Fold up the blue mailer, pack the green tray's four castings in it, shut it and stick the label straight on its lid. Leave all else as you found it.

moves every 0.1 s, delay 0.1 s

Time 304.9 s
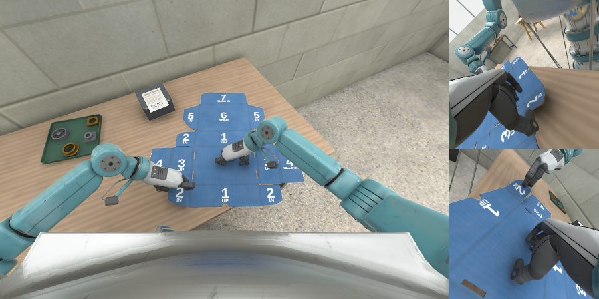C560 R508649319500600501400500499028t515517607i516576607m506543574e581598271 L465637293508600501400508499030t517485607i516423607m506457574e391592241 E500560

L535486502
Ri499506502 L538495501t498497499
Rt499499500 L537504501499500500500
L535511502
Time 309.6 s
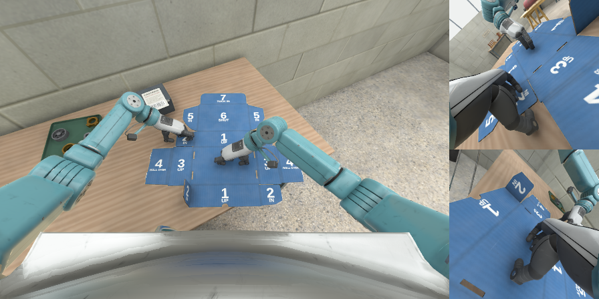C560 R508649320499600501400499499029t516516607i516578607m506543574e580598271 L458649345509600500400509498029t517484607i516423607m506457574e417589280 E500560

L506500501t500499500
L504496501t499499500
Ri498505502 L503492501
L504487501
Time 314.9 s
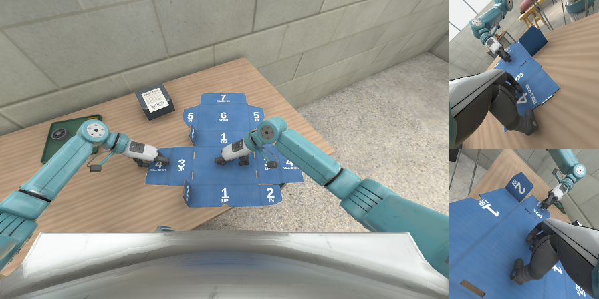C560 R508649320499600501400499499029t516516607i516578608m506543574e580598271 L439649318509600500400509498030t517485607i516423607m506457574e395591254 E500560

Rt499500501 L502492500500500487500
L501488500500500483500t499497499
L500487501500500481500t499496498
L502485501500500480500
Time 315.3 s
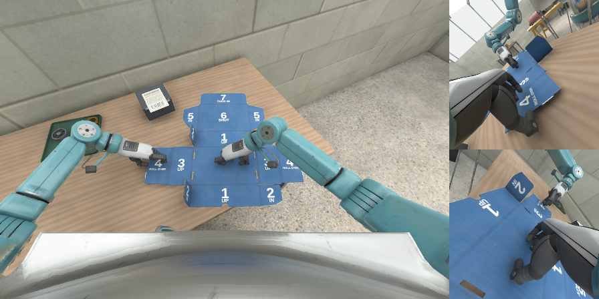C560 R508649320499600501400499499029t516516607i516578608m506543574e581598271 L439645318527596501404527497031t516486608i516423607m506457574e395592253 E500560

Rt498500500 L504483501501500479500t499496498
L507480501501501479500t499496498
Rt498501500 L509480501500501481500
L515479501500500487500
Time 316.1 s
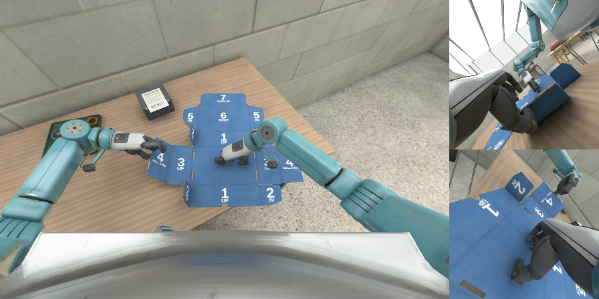C560 R508649319499600501400499499029t515517607i516578608m506543574e580598271 L451626318557582502418557498026t516481606i516423607m506457574e398594251 E500560

L537476502499500512500t500501500e496495509
Rt498500501 L543479502500500515500t500501500
L547484502500500517500t500501500
L550492502499500518500t500501500
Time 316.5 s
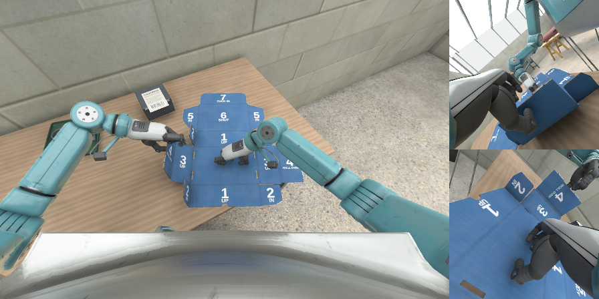C560 R508649319499600501400499499028t515517607i516577608m506543574e581598271 L468617319538592501408538498027t515482606i516423607m506457574e398592258 E500560

L547498502499500517500t500501500
Rt498499501 L523494501500500512500
R502510498i499501501 L494485501500500506500t501502500
R502502498 L472477500
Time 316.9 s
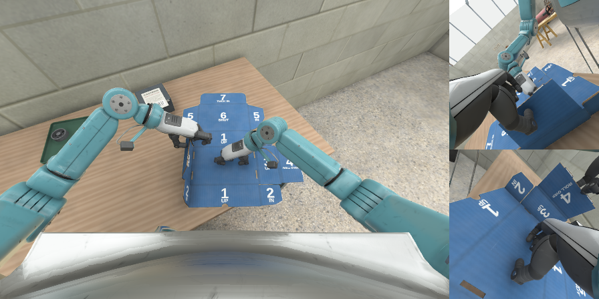C560 R507649319499600501400499499028t515517607i516577608m506543574e580598271 L477613319520598501402520498028t516483607i516423607m506457574e402590267 E500560

R503492497 L468476500
R508481494t498499501 L491495500500500503500
R514475491500500501500t502500500i500499500 L520519500500500507500t499500500
R526483483500500502500i500499499 L538533501499500509500t500499500
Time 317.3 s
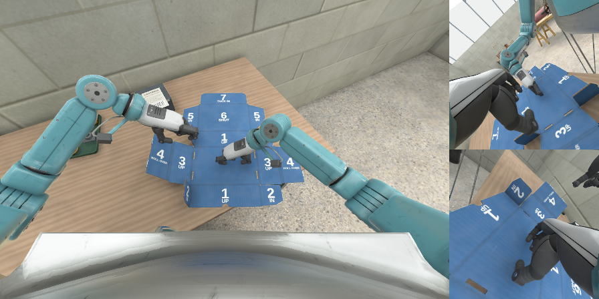C560 R511642317500600500400500499030t513516608i516578609m506543574e585597270 L474611319516599501401516498029t516484607i516423607m506457574e400588268 E500560

R536493476500499503500t503500499 L542537501499500509500
R541499471499499503500 L540539500500500510500
R542500471499500503500 L536542499500500509500
R542500472500500503500 L526546500501500506500
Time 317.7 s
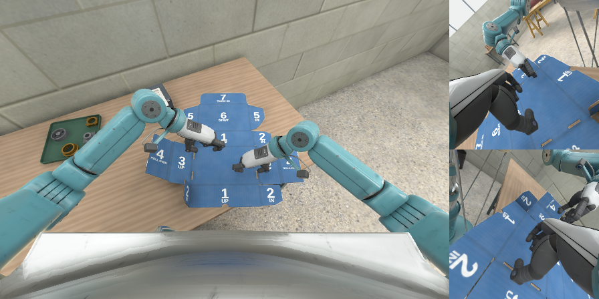C560 R525640307496600500400496498029t516516607i516577608m506543574e597595261 L488626319503600499400503498028t516483607i516423607m506457574e411592272 E500560

R541501472500499503500 L515548500
R537504474499499503500 L506543500
R531508478 L501534500
R518513487 L500523500
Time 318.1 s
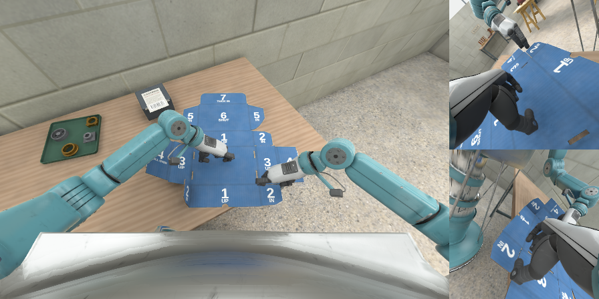C560 R541641296491600500400491498029t516516607i516577608m506543574e613588247 L493644319500600500400500498028t516483607i516423607m506457574e420597271 E500560

R507516495 L500515500
R501512500500500500500 L500511500
L499511500
Lt499501500
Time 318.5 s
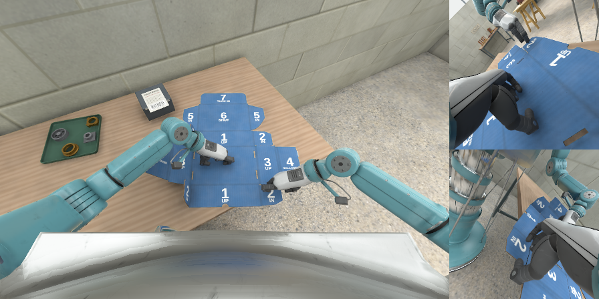C560 R544646294491600500400491498029t516516607i516577608m506543574e616587243 L494649319500600501400500498028t517483606i516423607m506457574e421598270 E500560

hold
R500500501 Li499500501
L499511499
R500501501500500501500
R501503502499500504500 Lt499502501
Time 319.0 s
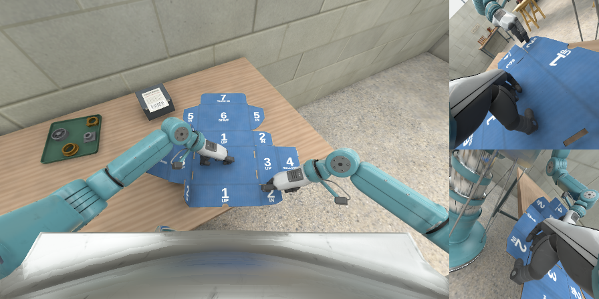C560 R544646294491600500400491498029t516516607i516577608m506543574e616587243 L494649319500600501400500498028t516483606i516423607m506457574e421598270 E500560

R501505502499500506500
R501506501500500507500 Li499500502
R501507501500500506500 Lt498502501i499499502
R498505502
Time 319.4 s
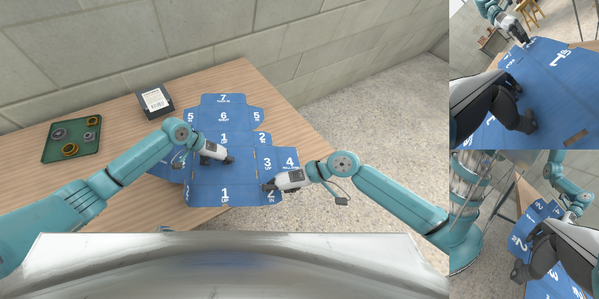C560 R544648294483599499402483498029t516516607i516577608m506543574e615588242 L494649319500600501400500498028t516483607i516424607m506457574e421598270 E500560

R493502502500500501500
R492500501
R494499501
R497495501 Li499498501
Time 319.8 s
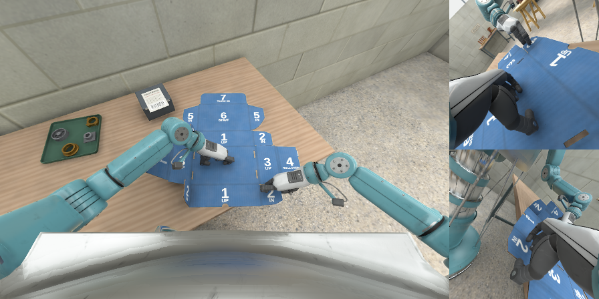C560 R542648294481598500402481498030t516516607i516577608m506543574e614589242 L494649319500600501400500498028t516484607i516424607m506457574e421598270 E500560

R497490501 Lt498501500i499497501
R496487501500500499500t500502499
R494484501500500498500
R489480501500500497500t499503499 Li499497502
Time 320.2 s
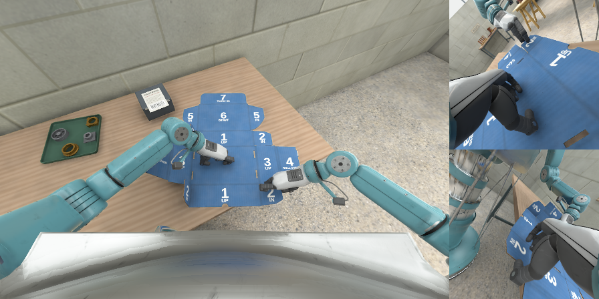C560 R541644294482598500402482498030t516515607i516577608m506543574e615587243 L494649319500600501400500498028t516484607i516424607m506457574e421598270 E500560

R483478500499500496500 Li499496502
R477478500499500495500e489507512
R471481500500500495500
R466487500500500496500
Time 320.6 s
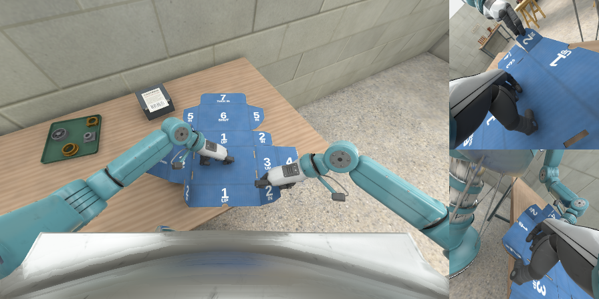C560 R536636294488599500401488498029t516516607i516577608m506543574e614588246 L494649319500600501400500498028t516484607i516424607m506457574e421598270 E500560

R464494500t499502499
R464501501 Li499496502
R465507501 Li499495502
R467516500t500499500 Lt498501501
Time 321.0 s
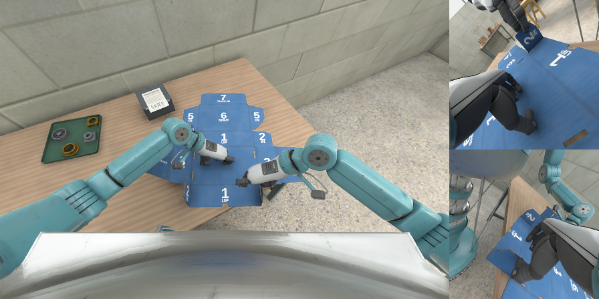C560 R522633294492600500400492498027t515518606i516577608m506543574e604594253 L494649319500600501400500498028t516483607i516423607m506457574e421598270 E500560

R471523500
R478528501
R485530501
R492522501
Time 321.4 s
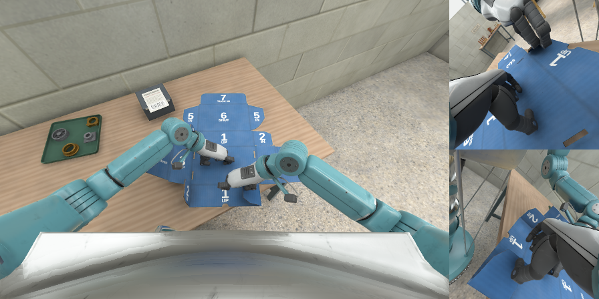C560 R509643293492600499400491498028t515518606i516577608m506543574e592601254 L494649319500600501400500498028t516483607i516423607m506457574e421598270 E500560

R498509500t501499501
R505491501
R510478501t501498501
R517470502 Lt497502501
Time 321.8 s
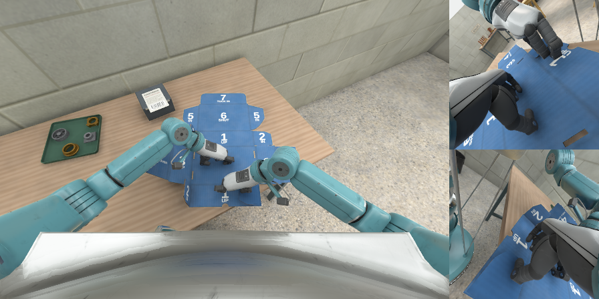C560 R508645293492600500400492498028t516517607i516577608m506543574e592601254 L494649319500600501400500498028t516483607i516423607m506457574e421598270 E500560

R522470502t500499500
R520467504 Li498495503
R515466508t499501500
R511477521e503493515
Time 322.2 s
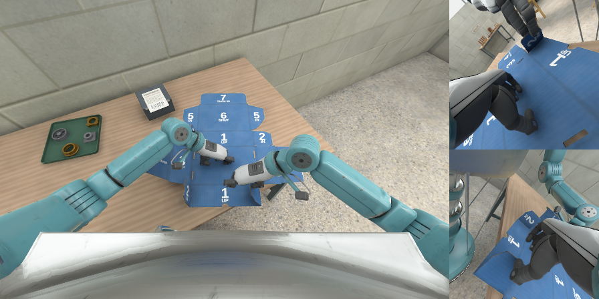C560 R517630294491600500400491498030t516516607i516577608m506543574e601595256 L494649319500600501400500498028t516483607i516423607m506457574e421598270 E500560

R511492536e496495519
R513502546e493495521 Li499494502
R516506549
R520510547 Lt497502500
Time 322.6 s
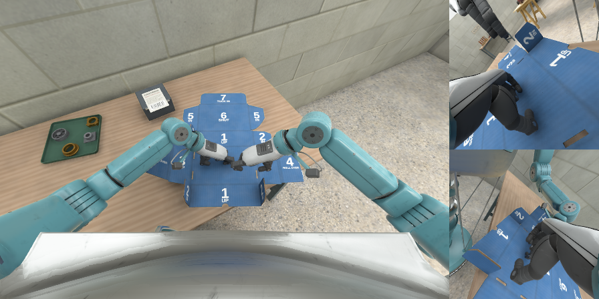C560 R522626309491600500400491498029t516517607i516577608m506543574e599593265 L494649319500600501400500498028t516483607i516423607m506457574e421598270 E500560

R523514545
R524517543
R525518542
R526518542
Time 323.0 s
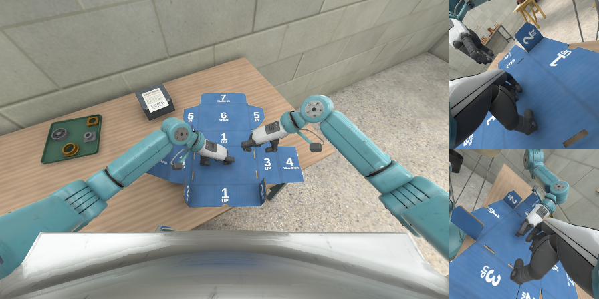C560 R530631325491600499400491498029t516517607i516577608m506543574e597590271 L494649319500600501400500498028t516483607i516423607m506457574e421598270 E500560

R525518542
R522520538
R519522531 Lt498502501
R512522519
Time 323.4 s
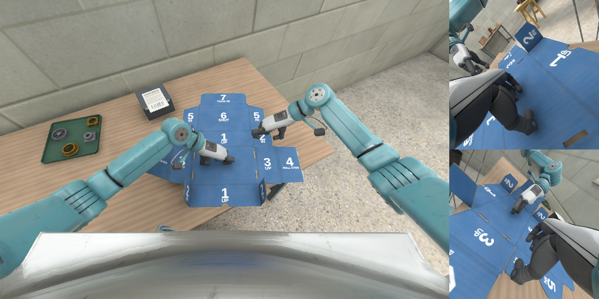C560 R541640343491600499400491497029t516517607i516577608m506543574e589586282 L494649319500600501400500497029t516483607i516423607m506457574e421598270 E500560

R505520508 Li499495503
R501513502
hold
hold
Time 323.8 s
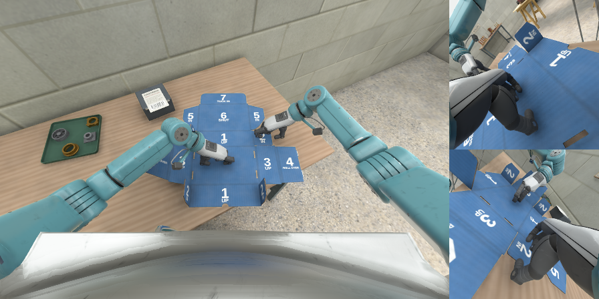C560 R543646346491600500400491497029t516517607i516577608m506543574e586586284 L494649319500600501400500498029t516484607i516423608m506457574e421598270 E500560

Lt498502500
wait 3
R501502502
hold
hold
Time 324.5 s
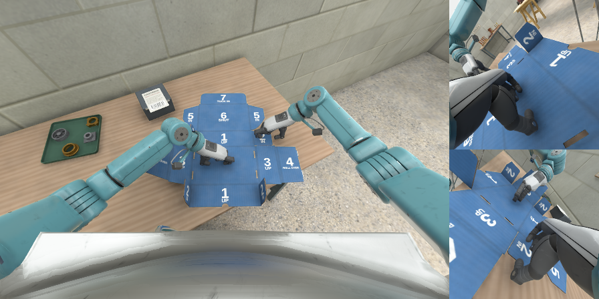C560 R543646347491600500400491498029t516517607i516577608m506543574e586586284 L494649319500600501400500498029t516484607i516423608m506457574e421598270 E500560

hold
R500505502
R500509502
R500509501
R499507501
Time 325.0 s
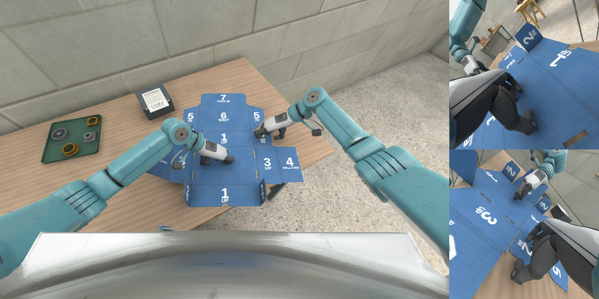C560 R543648347491600500400491498029t516517607i516577608m506543574e585586285 L494649319500600501400500498029t516484607i516423608m506457574e421598270 E500560

R496504501
R493503501 Lt499501500
R493502501 Li499494502
R494501500t501500500
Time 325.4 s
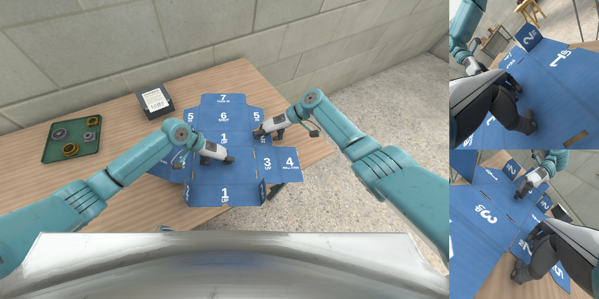C560 R542649347492600500400492498029t516517607i516577608m506543574e584586285 L494649319500600501400500498029t516484607i516423608m506457574e421598270 E500560

R495497500
R496493500t501501499 Lt499501501i499495502
R495488501
R493484501
